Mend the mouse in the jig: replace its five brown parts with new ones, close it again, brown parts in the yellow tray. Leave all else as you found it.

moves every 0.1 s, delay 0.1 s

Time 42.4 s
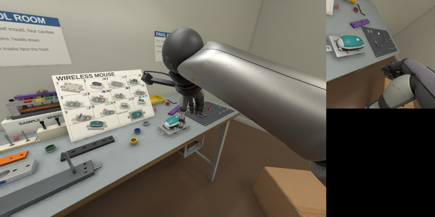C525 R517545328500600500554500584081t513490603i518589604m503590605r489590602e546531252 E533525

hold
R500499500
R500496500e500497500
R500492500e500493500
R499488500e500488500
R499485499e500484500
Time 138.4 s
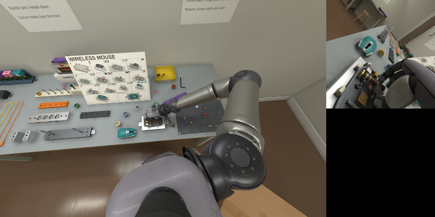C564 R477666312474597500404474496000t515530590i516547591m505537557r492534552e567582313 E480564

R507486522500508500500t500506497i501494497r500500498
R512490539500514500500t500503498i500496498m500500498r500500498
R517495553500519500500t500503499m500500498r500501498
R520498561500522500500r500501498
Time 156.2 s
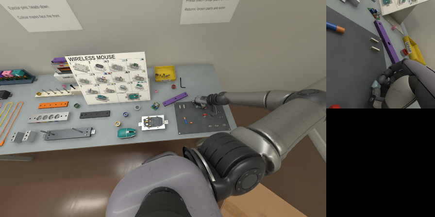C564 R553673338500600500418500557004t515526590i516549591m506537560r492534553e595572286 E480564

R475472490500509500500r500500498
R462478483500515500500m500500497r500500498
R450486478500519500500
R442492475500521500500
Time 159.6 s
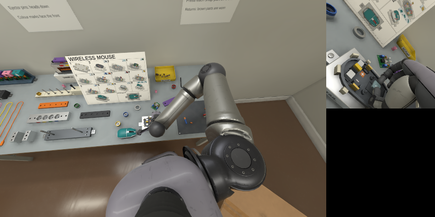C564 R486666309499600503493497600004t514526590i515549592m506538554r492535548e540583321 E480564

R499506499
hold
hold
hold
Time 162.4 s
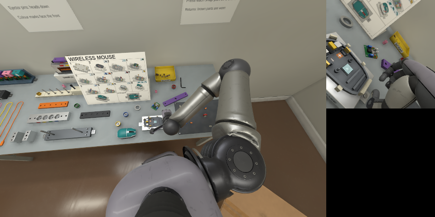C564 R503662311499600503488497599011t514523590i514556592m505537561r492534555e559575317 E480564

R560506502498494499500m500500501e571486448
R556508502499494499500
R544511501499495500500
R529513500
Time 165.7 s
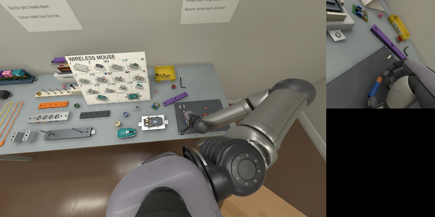C564 R532672313500600500477500597029t513511591i513568591m505536562r492534555e588573296 E480564

hold
hold
Rt500503500i500496500
Rt501505500i501495501
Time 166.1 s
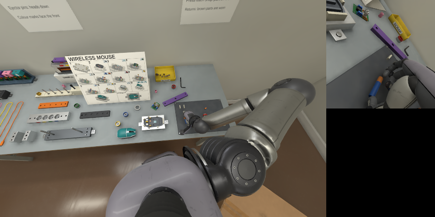C564 R532672313500600499477501597029t513511591i513568591m505536562r492534555e588573296 E480564

Ri501495500
Rt501504500i501495500
Rt500500499i500498499
Rt499503499i500496499m500500498r500500499
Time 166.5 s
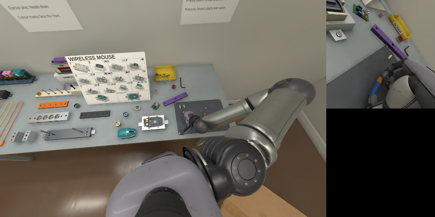C564 R532672313500600499477501597024t514514591i514564592m505536562r492534555e588573296 E480564

R500499500t499504499i500495499m500500497r500500498
R500494500t500506499i501495499
R498487500i501494499m500500497r500500497
R488478499501501500500t501507499i501492498e502492497
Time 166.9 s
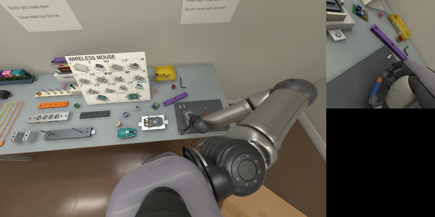C564 R533671313500600499477501597024t513514591i514564592m505536560r492534553e589572295 E480564

R476472499501502499500t501508498m501500497r500500498e493492509
R460475498500503499500t500509498i501491497r500500498e466491537
R446483497500504499500e443497556
R435491495500504500500m500500497r500500498
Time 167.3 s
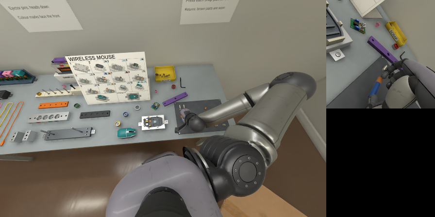C564 R524663313501600500480500598024t513514591i513564592m506537557r492534551e586569299 E480564

R429495494500504501500
R429495493500504501500t501509498r500501498
R430495493500504501500e426516527
R434496493500504501500m500501499e433517517
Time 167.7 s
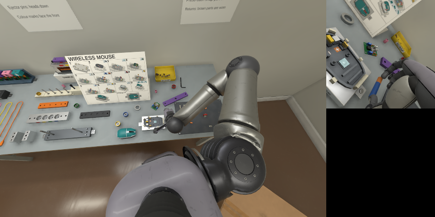C564 R500661310500600500485500599024t513514591i513564592m506537554r492534549e559572317 E480564

R439499493500504501500e441517510
R454503495500503500500m500501499r500501499e455514505
R469506497500502500500e470513501
R485506498e484507500
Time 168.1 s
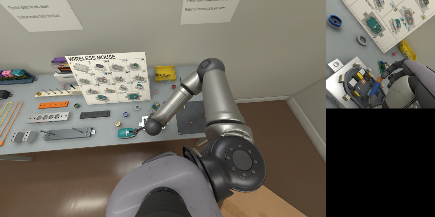C564 R482661308500600500489500599024t513514591i513564592m506538553r492535548e538578322 E480564

R494503499e494503500
hold
hold
hold
hold
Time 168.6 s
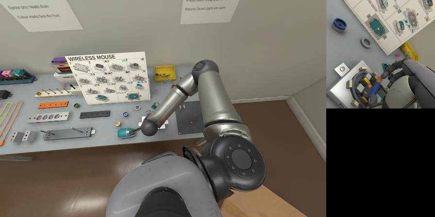C564 R478662308500600500490500600024t513514591i513564592m506538553r492536547e534580322 E480564

hold
hold
R500499499
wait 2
R500504499502501500500
R500508499503502500500
R500510499
R499508500
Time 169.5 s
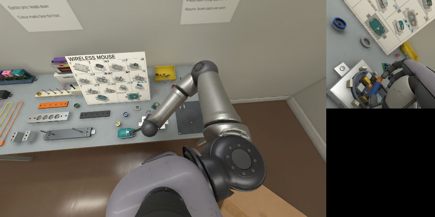C564 R479663308500600502491498600024t513514591i513564592m506538553r492536547e533581322 E480564

R499505500
hold
Rt501509498i501495499r499501499
hold
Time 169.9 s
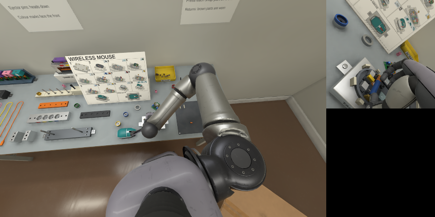C564 R479666308500600502492498600018t514516590i515556589m506538553r492536547e532582322 E480564

Rt500509498i500497500
Rt500509498i500498500
hold
R499500501500500500500
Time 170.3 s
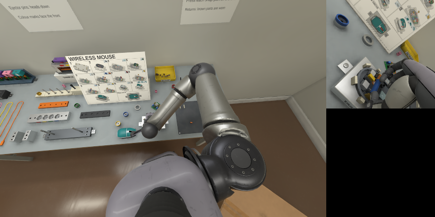C564 R479666308500600502492498600013t514519591i515552589m506538553r491537546e532583322 E480564

hold
hold
hold
hold
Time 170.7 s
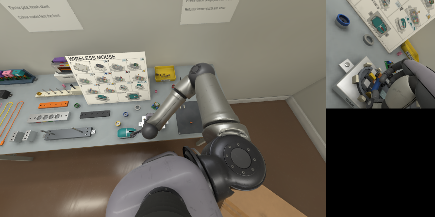C564 R479666307500600502491498600010t514522591i515552589m506538553r491537546e531583322 E480564

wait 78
Rt500503498i500501501m500500501r501499502
Rt500501499i499503502m500500505r501498505
R499497505t500499499i499505502m500498507
R499493505i499504502m500498507r500498506
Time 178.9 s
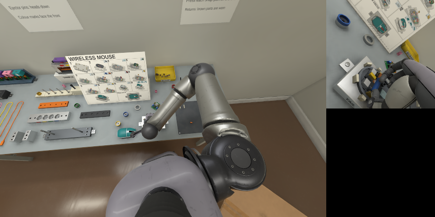C564 R479666307500600502491498600010t514523591i515552590m506538554r492536548e531583322 E480564

R499493507499500500500m500500505r500499505
R500495510
R500500510499499500500t500502498
R500505509t500504498
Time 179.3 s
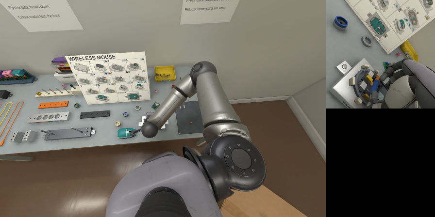C564 R479664308500600501491499600015t514519592i514556592m506537562r492534555e533581322 E480564

R499509507500500500500t500505497
R499510507t499506496
R499510507t499508496
R499511507t499509495i500501501
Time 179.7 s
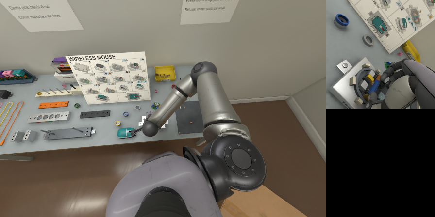C564 R479666309500600500490500600017t515517593i514556591m506537562r492534555e533581323 E480564

Rt499507496i500499500
Rt500509496i501496500m500500498r500500498
R499509507t500512496i501493499m500500497
R499508507r500500497
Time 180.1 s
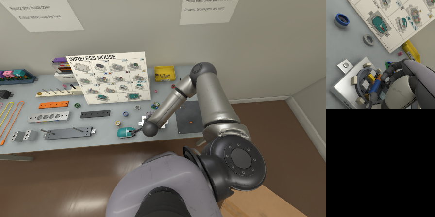C564 R478667310499600501490499600017t515517592i515556589m506537562r492534555e532582323 E480564

R500503508m500500497
R500497509m500500497r500500498
R500492509t501509498i500501501r500500498
R499488509t500504499i499507503m500499504r500500503
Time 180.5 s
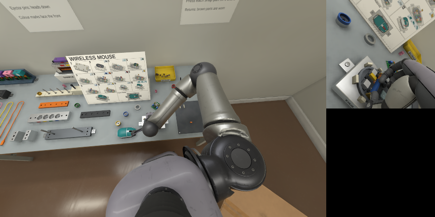C564 R479667309500600499490500600012t514519591i516550589m506537558r492534552e533582323 E480564

R499489508t499505497m500500505r500500504
hold
Rt499506496
Rt499507495
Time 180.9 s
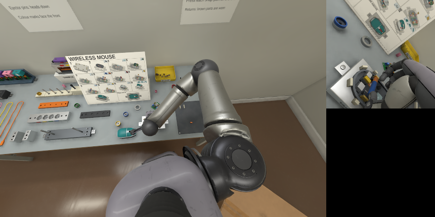C564 R479663309500600500490500600015t515518593i515556591m506537561r492534555e533579323 E480564

hold
Rt500508495
hold
Rt501508495
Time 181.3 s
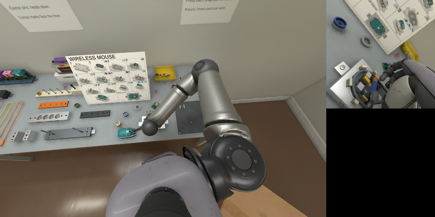C564 R479663309500600500490500600015t513519591i515557591m506537562r492534555e533579323 E480564

Rt501508495
Rt501508495
Rt501508496
hold
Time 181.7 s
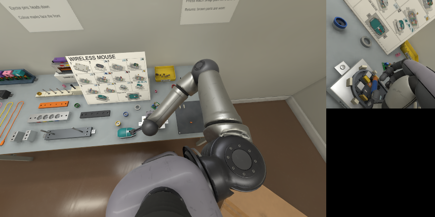C564 R479663309500600500490500600013t513521589i515557591m506537562r492534555e533579323 E480564

hold
Rt502506498
Rt502506499
hold
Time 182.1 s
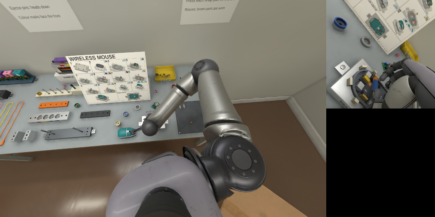C564 R479663309500600500490500600011t514523587i515557591m506537562r492534555e533579323 E480564

Rt501505500
hold
Rt500505500
Rt500505500
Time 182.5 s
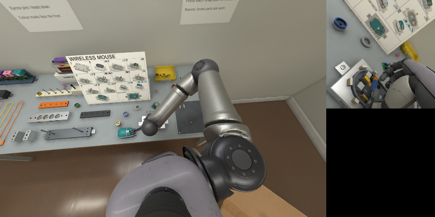C564 R479663309500600500490500600012t515522589i515557591m506537562r492534555e533579323 E480564

Rt500506500
hold
hold
Rt501509497
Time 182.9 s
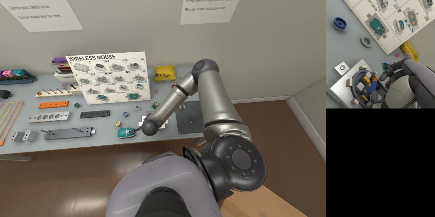C564 R479663309500600500490500600015t514519592i515557591m506537562r492534555e533579323 E480564

Rt501510496
Rt501511495
R499503505t501512495
R499505505
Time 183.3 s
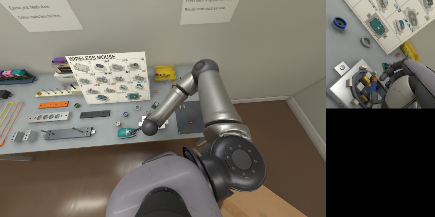C564 R479663309500600500490500600015t514519592i515557591m506537562r492534555e533579323 E480564

R499507504
R499507504
R498507504t502511497
R498506505
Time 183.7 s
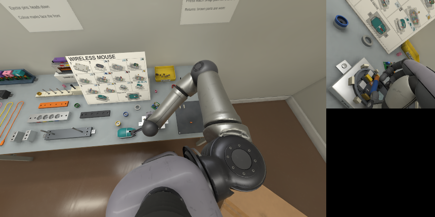C564 R479664309500600500490500600015t513520591i515557591m506537562r492534555e533580323 E480564

R499504505
hold
hold
R499501504t501509497i499503500
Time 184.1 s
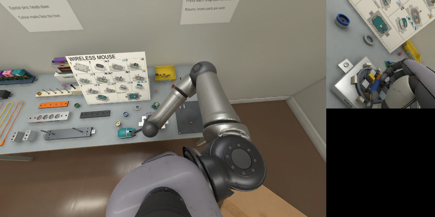C564 R479666308500600500490500600015t514519592i515557591m506537562r492534555e532581322 E480564

R499500502t499501500i498511500
R499500500t498498500e501505499
R500500498t498496500e500504499
R500500496t498495500e501503500
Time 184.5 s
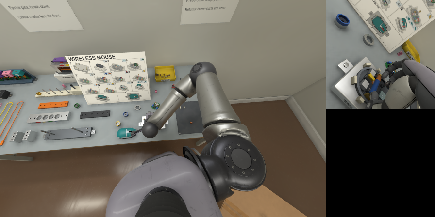C564 R479666307500600500491500600020t513518592i513566592m506537562r492534555e532581322 E480564

R500499494t499494499
R500495492
R500493490t500497499
R500493488t501498500
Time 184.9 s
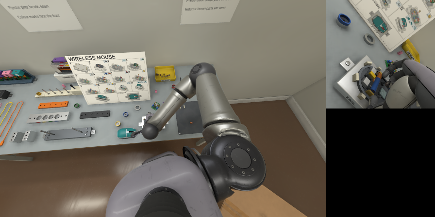C564 R479665305500600500491500600027t512512591i513567592m506537562r492534555e532582321 E480564

R499496488t501499500
R499498491
hold
hold
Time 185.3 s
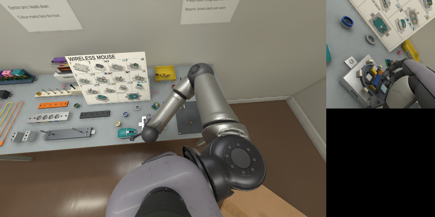C564 R479664302500600501491499600029t513511591i513567592m506537562r492534555e531583321 E480564

R500500499
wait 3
R499502497
R498505495499500500500
R498508495
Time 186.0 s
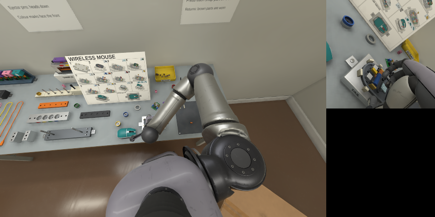C564 R479664301500600500491500600029t513511591i513567592m506537562r492534555e530583321 E480564

R498510497
R499511499
R500511500
R500509500
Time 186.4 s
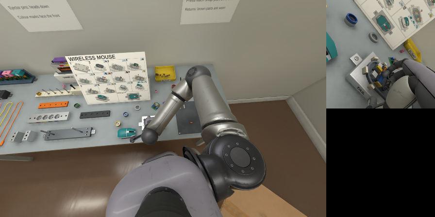C564 R479667301500600500491500600028t513511591i513567590m506537562r492534555e529585321 E480564

hold
Ri499502504
R500505498i499503504
R500500498i499503505
R500495498i499504505
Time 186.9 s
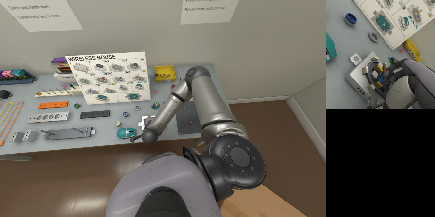C564 R479667301499600501491499600028t513511591i514566589m506537562r492534555e528586321 E480564

R500490499i499503505
R500488500499500499500i499503503
R500489500i500501500
Ri501498498
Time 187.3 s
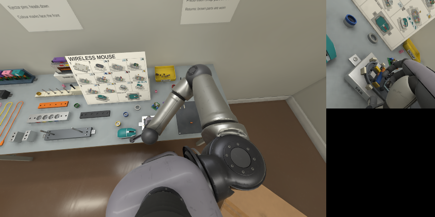C564 R479665300500600500491500600030t513511591i512570594m506537562r492534555e529583321 E480564

hold
R499500500i500498498
R499500500
R499499500
R500496502500498500500
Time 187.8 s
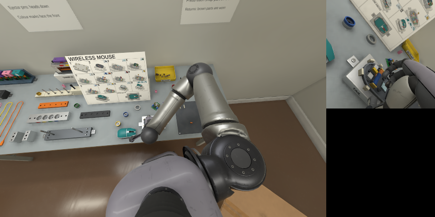C564 R479663300500600500491500600029t513511591i513567591m506537562r492534555e529582321 E480564

R500492506500496500500e510493501
R501493514500490500500
R503495521500485500500
R504499528500480500500
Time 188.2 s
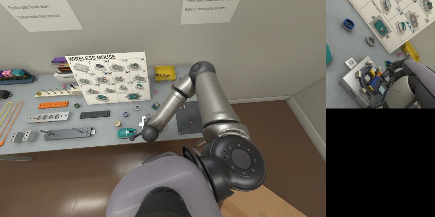C564 R479662303500600500486500599028t513511591i513567591m506537562r492534555e532580322 E480564

R505501531500478500500
R504502533500477500500
R504503533500477500500
R504503534500477500500
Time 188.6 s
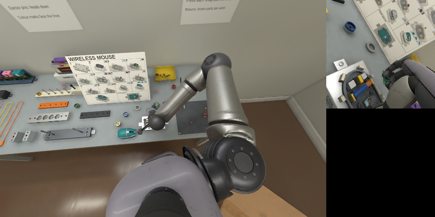C564 R480662313500600499461501592028t513511591i513567591m506537562r492534555e542572322 E480564

R505503534500477500500
R505502534500476500500
R504503533500476500500
R504506531500478500500
